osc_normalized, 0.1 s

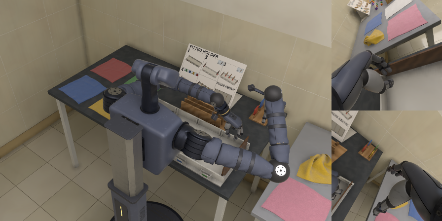R 485 -370 319, 0 0 -100, 100 0 0, 96, tips 15 -12 123, 21 106 124, 4 106 125, -13 107 122, -28 104 102. L 428 -239 136, -1 -5 -100, -24 97 -4, 17, tips 15 -31 124, 23 -63 126, 6 -62 125, -10 -41 66, -21 -39 59. Base. Camera -742 -638 1336, 62 43 -66, 59 -81 2

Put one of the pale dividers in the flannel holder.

[0.000, 0.000, 0.000, 0.000, 0.000, 0.000, -1.00, 0.000, 0.000, 0.000, 0.000, 0.000, 0.000, 0.000, 0.000, 0.000, 0.000, 0.000, 0.000, 0.000, 0.000, 0.000, 0.069, 0.086, 0.001, 0.006, 0.008, 0.096, 0.65, 0.000, 0.000, 0.000, 0.000, 0.000, 0.000, 0.000, 0.000, 0.000, 0.000, 0.000, 0.000, 0.000, 0.000, 0.000, 0.000, 0.000, 0.000]
